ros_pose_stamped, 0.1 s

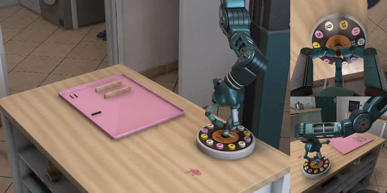R 201 457 66, 0 0 -100, -92 39 0, 18, tips 0 -17 136, 15 9 136, -15 9 136. Base. Camera 684 1746 860, -15 -88 -45, -98 18 -2
pose: {position: {x: 0.2014, y: 0.4569, z: 0.0655}, orientation: {x: -0.551, y: 0.834, z: -0.001, w: 0.000}}
gripper: {position: 0.0178}
thumb: {thumb_x: 0.0000, thumb_y: -0.0170, thumb_z: 0.1362}
index: {index_x: 0.0148, index_y: 0.0086, index_z: 0.1362}
middle: {middle_x: -0.0151, middle_y: 0.0087, middle_z: 0.1362}
base: {forward: 0.0000, left: 0.0000, turn_left: 0.000}

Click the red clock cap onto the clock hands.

pose: {position: {x: 0.2018, y: 0.4563, z: 0.0701}, orientation: {x: -0.551, y: 0.834, z: -0.001, w: 0.000}}
gripper: {position: 0.0179}
thumb: {thumb_x: 0.0000, thumb_y: -0.0172, thumb_z: 0.1364}
index: {index_x: 0.0142, index_y: 0.0083, index_z: 0.1361}
middle: {middle_x: -0.0147, middle_y: 0.0086, middle_z: 0.1362}
